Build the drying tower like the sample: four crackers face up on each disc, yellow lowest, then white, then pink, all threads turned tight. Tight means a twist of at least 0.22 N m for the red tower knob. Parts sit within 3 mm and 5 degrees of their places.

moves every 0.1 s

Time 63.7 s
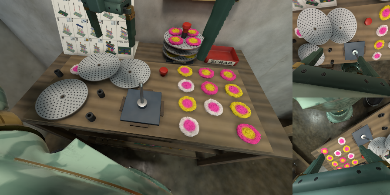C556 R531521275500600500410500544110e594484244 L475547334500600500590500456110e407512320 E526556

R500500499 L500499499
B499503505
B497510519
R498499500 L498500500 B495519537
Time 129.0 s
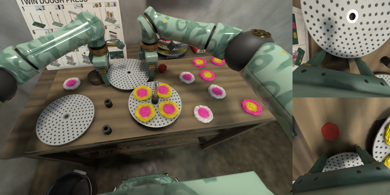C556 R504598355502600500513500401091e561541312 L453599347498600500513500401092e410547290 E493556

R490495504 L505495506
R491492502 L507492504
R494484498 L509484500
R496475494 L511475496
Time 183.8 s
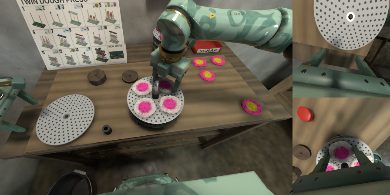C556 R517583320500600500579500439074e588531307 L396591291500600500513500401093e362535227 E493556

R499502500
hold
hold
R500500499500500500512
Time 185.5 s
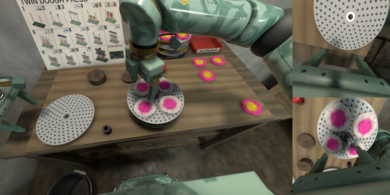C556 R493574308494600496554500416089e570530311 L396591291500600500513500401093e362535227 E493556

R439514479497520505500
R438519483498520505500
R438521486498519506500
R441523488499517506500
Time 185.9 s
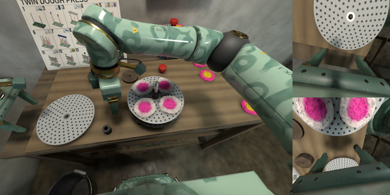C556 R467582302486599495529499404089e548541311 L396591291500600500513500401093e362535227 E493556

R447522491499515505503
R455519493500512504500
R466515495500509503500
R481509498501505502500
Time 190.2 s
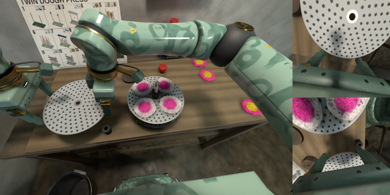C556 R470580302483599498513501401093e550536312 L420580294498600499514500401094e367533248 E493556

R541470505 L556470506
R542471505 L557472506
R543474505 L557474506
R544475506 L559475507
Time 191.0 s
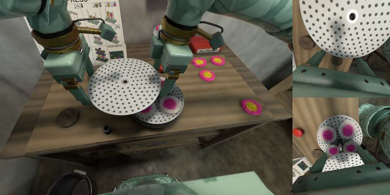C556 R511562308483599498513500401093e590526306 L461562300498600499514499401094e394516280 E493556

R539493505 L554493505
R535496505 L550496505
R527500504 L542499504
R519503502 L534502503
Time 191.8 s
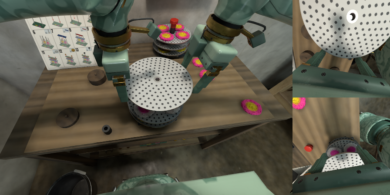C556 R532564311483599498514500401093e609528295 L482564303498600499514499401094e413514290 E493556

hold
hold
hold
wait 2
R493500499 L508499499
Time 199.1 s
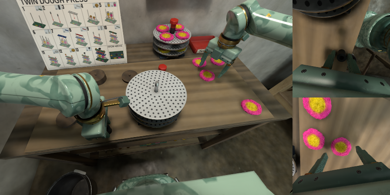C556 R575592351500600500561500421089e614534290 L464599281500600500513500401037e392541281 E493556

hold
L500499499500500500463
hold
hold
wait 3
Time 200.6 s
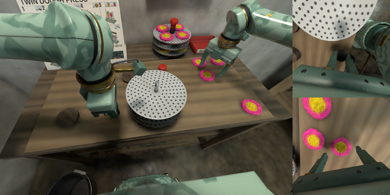C556 R575592351500600500561500421089e614534290 L477574289500600500513500401026e405520288 E493556

L543461526
L545469526
L544477526
L541483524
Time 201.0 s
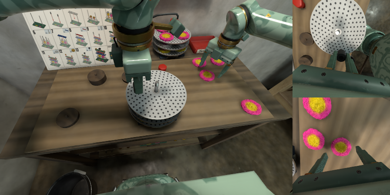C556 R575593351500600500561500421089e614534290 L495560301499600499513499401026e424510292 E493556

L535490521
L527496517
L515503510
L505507504
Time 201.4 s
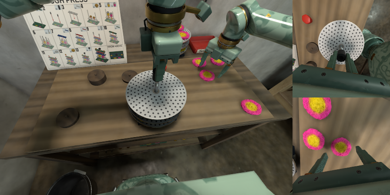C556 R575593351500600500561500421089e614534290 L507558308500600500513500401026e437509294 E493556

L500506500
hold
hold
L499500500
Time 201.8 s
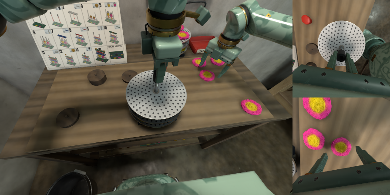C556 R575593351500600500561500421089e614534290 L507559308500600500513500401026e437511294 E493556

hold
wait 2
L500500499
L499502499
L499504499
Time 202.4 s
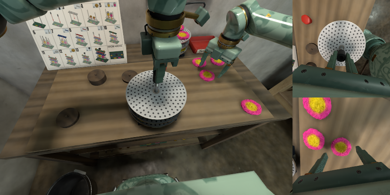C556 R575593351500600500561500421089e614534290 L507560308500600500513500401026e437511294 E493556

L500505499
L500505499
L500504499e500507502
L499504500
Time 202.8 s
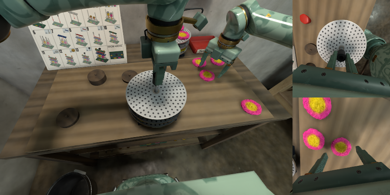C556 R575593351500600500561500421089e614534290 L507562308500600500513500401026e436513295 E493556

L500504500
L500504499
L500504499
L500503499
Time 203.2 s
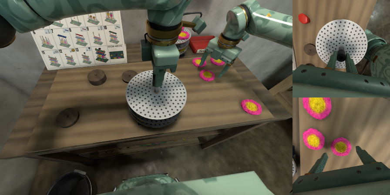C556 R575592351500600500561500421089e614534290 L507564308500600500513500401026e436514295 E493556

hold
hold
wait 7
L500501499
L500503499
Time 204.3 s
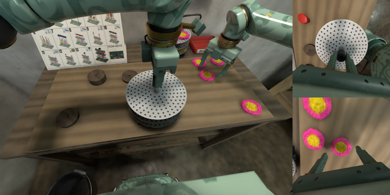C556 R575592351500600500561500421089e614534290 L507565308500600500513500401026e436515295 E493556

L500505499
L500505500
L500504500
hold
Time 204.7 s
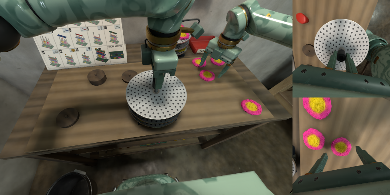C556 R575592351500600500561500421089e614534290 L507567308500600500513500401026e436516295 E493556

hold
hold
L499507499
L499514499
L500515499
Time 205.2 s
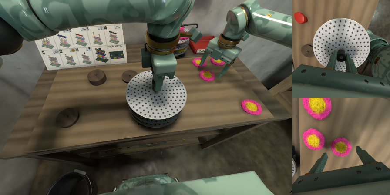C556 R575592351500600500561500421089e614534290 L507570308500600500513500401026e436518296 E493556

L500510500
L500505499
hold
hold
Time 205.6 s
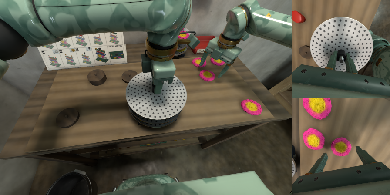C556 R575592351500600500561500421089e614534290 L507573308500600500513500401026e436520296 E493556

R500509500500500500497 L500499500500500500518
R500519500 L500498500
R499522500500500500497 L500493499
R499518499 L498487499
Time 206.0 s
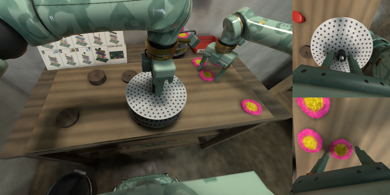C556 R575598351500600500561500421083e613537291 L507572308500600500513500401044e436520296 E493556

R500510499500500500497 L486484498
L471484496
R499499500500500500497 L459489494
L454494494
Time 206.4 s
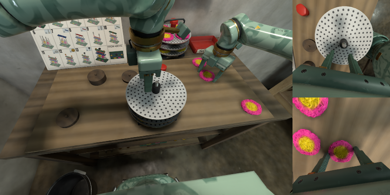C556 R575602351500600500561500421077e613538291 L497566306500600500513500401044e426515294 E493556

R500499500500500500497 L450499493e452505488
L446503492
R500499499501500500497 L445508492
L447510492
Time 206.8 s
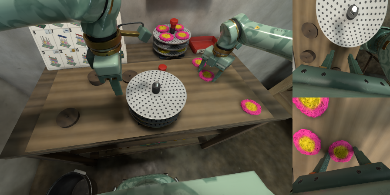C556 R575602351500600500561500421073e613538291 L475567304501600501513500401044e405518288 E493556

R500500499500500500497 L451510492
L456510492
L463509494
L471508495
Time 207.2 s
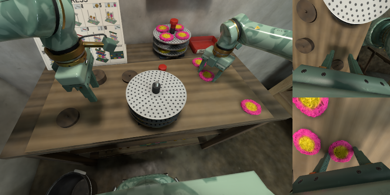C556 R575602351500600500561500421073e613538291 L457571301500600500513500401044e389523278 E493556

L484504497
hold
L500500500
Le500504501
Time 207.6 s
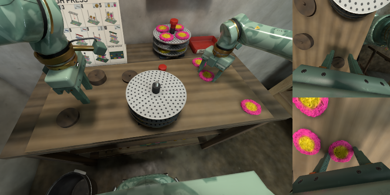C556 R574602351500600500561500421073e613538291 L453572300500600500513500401044e386524275 E493556

hold
L500499499
R500498500
R500493500
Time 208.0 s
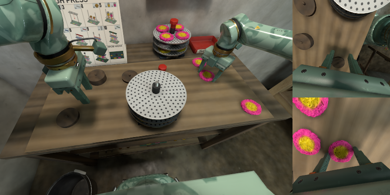C556 R575602351500600500561500421073e613538291 L453572300500600500513500401044e386525275 E493556

R499486499
R492478491500499500500
R483474482
R474470475500498500500
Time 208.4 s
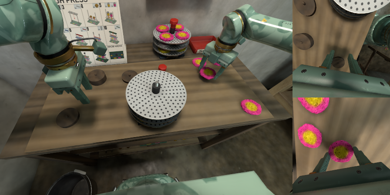C556 R571594348500600500561500421073e614535290 L453572300500600500513500401044e386525275 E493556

R469468469500497500500
R464467464500496500500
R460466460500496500500e495483504
R457467459499496500500
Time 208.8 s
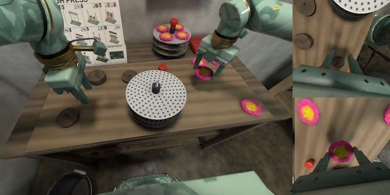C556 R556580334500600501565501424073e614529290 L453572300500600500513500401044e386525275 E493556

R457470459499496500500
R456472459499495500500
R455473459499495500500
R452475459499495500500
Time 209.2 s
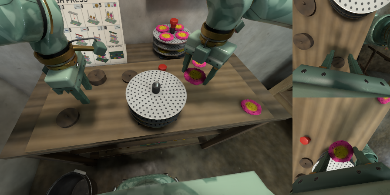C556 R538568317501600501570500429073e606523296 L453572300500600500513500401044e386525275 E493556

R451478460499495501500
R450483461499495501500
R451488464499496500500
R453493469500496500500
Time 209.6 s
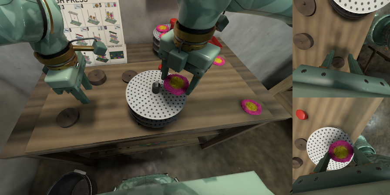C556 R518561302501600500575500433073e588519306 L453572300500600500513500401044e386525275 E493556

R456499475500496501500
R461507483499496501500
R467515491499497501500
R476521500500497501500
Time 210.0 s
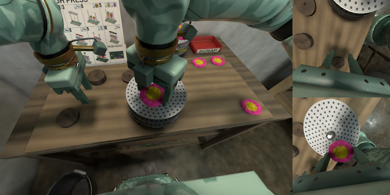C556 R502564294501600500578500437073e571520310 L453572300500600500513500401044e386525275 E493556

R485523506500498501500
R494521506
R498517503
R500509500
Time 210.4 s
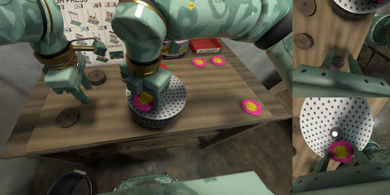C556 R498573296500600500579500439073e568526311 L453572300500600500513500401044e386525275 E493556

hold
R500500499
hold
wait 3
R500501499
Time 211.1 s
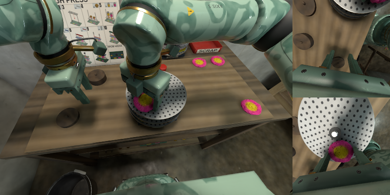C556 R498573296500600500579500439073e568526311 L453572300500600500513500401044e386525275 E493556

R500503499
R500504499
R500503499
hold
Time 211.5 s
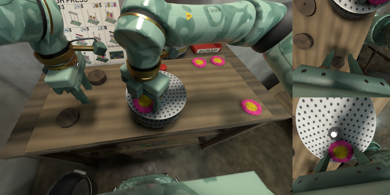C556 R498575296500600500579500439073e568527312 L453572300500600500513500401044e386525275 E493556

R500500499500500500512
hold
hold
hold
R500498500
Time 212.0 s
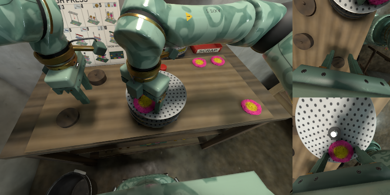C556 R498575296500600500579500439085e568528312 L453572300500600500513500401044e386525275 E493556

R500493500
R502488501
R510488510
R520491522
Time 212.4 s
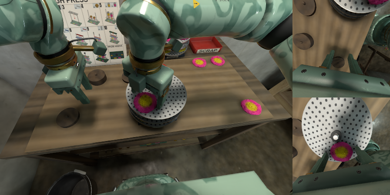C556 R501571299500600500579500439085e570525311 L453572300500600500513500401044e386525275 E493556

R532495534
R539498542
R543502546
R544504547
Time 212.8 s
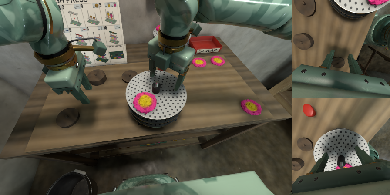C556 R517571317500600500579500439085e586523307 L453572300500600500513500401044e386525275 E493556

R545508548
R544510548
R545513548
R545515547501500500503
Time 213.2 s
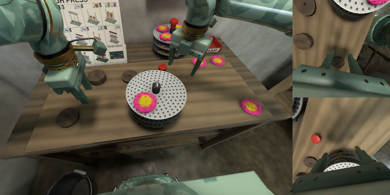C556 R536576337500600500579500439086e598524302 L453572300500600500513500401044e386525275 E493556

R544518547
R544519547
R542520546
R542520547
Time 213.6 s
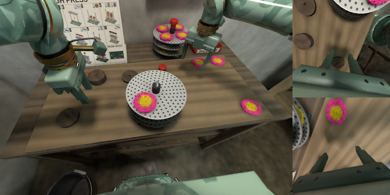C556 R554584356499600499579500439088e601528300 L453572300500600500513500401044e386525275 E493556

R542520546
R540520544
R534518536
R525513528
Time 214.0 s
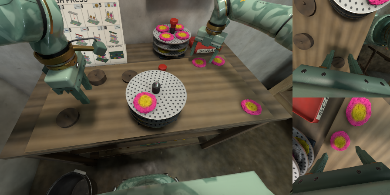C556 R570591373499600499579500439088e594531304 L453572300500600500513500401044e386525275 E493556

R514507516
hold
R499500501
hold
